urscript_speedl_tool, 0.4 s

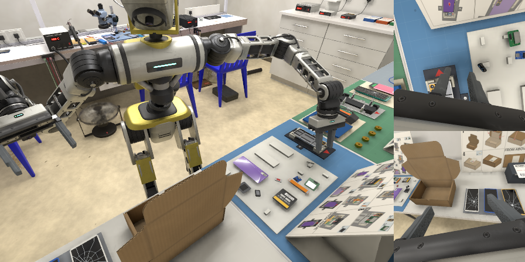R -350 358 364, 65 52 -55, -62 -5 -78, 110. L 474 540 601, 15 96 -23, -97 10 -23, 35. Base. Camera 609, 0 62 79, 100 0 0

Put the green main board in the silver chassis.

speedl(in_tool([0.000, 0.000, 0.000, 0.00, 0.00, 0.00]), a=5) # right
rq_move(0) # right
speedl(in_tool([0.156, 0.143, 0.027, 0.32, -0.31, 1.47]), a=5) # left
rq_move(174) # left
set_base([0.000, 0.000, 0.000])
